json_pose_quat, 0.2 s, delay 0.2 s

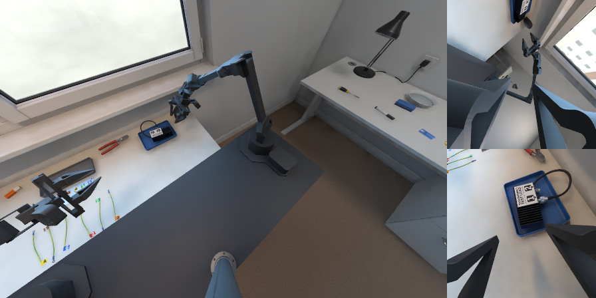R 490 -215 128, 10 61 -78, 99 -16 0, 66. L 259 161 296, 28 -92 -25, 53 -7 85, 32. Camera -154 -44 752, 41 -34 -85, -64 -77 0
{"right": {"position": [0.490, -0.215, 0.128], "rotation": [0.213, -0.718, -0.614, -0.249], "gripper": 0.066}, "left": {"position": [0.259, 0.161, 0.296], "rotation": [0.608, 0.728, 0.310, -0.063], "gripper": 0.032}}

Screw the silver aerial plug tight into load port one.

{"done": true}
